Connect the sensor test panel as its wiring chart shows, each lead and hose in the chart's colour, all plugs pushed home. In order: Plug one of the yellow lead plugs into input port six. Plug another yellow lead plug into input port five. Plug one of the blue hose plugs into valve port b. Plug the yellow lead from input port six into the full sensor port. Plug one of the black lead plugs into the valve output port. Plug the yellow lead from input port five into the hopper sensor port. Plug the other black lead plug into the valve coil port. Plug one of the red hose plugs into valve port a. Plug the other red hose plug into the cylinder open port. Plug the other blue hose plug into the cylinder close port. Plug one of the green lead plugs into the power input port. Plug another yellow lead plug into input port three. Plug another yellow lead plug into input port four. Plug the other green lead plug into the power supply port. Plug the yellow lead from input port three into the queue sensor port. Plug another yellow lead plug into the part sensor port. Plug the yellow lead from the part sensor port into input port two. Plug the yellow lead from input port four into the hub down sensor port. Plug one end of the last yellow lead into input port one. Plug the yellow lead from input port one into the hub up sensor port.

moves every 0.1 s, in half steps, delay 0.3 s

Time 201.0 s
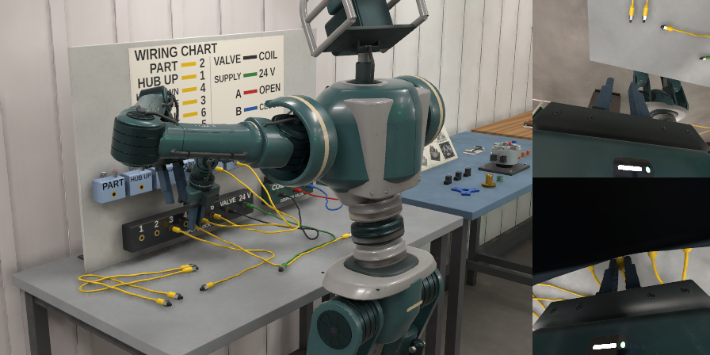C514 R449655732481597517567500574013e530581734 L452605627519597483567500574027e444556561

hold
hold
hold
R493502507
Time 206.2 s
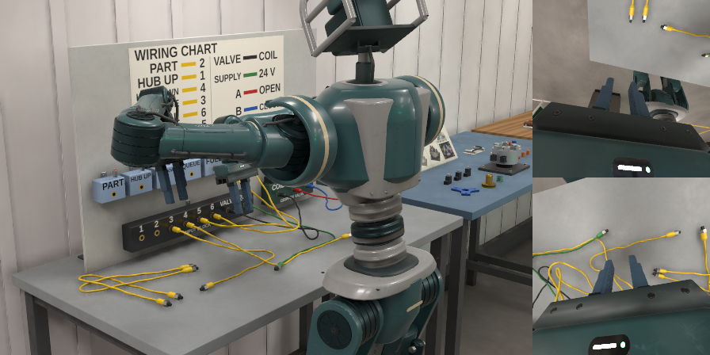C514 R489633695516597480422500437027e542581746 L452605626519597483567500574027e444556561

R556540507500588500500
R554544506498586498500
R549560508498580498500
R543572507500570498500
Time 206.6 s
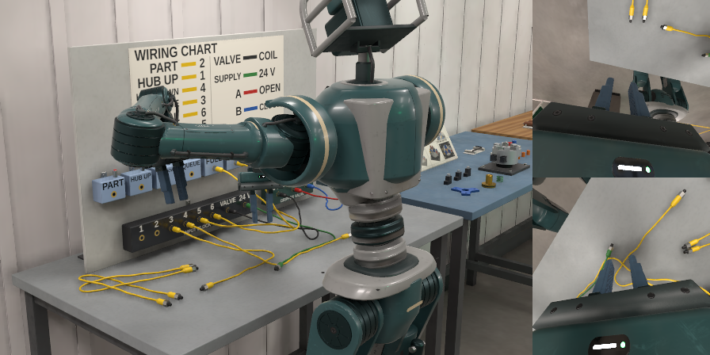C514 R501641696500597475400499496027e559586754 L452605626519597483567500574027e444556561

R526570503500542500500
R510558501
R500536500500502500500
hold
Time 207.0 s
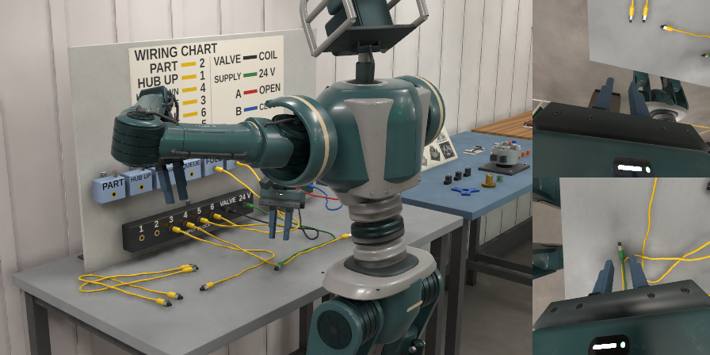C514 R509655697489597477409500542027e572594756 L452605627519597483567500574027e444556561

hold
hold
hold
hold
hold
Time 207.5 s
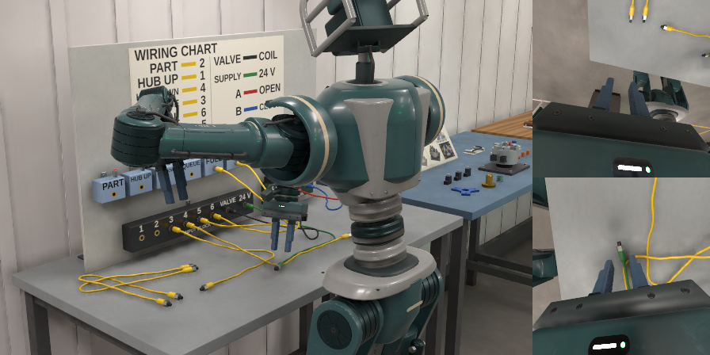C514 R509659697489597477410500543027e573596755 L452605627519597483567500574027e444556561

R500498502
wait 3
R497514490500498500500
R496530483500496500500
R498538486e487514490
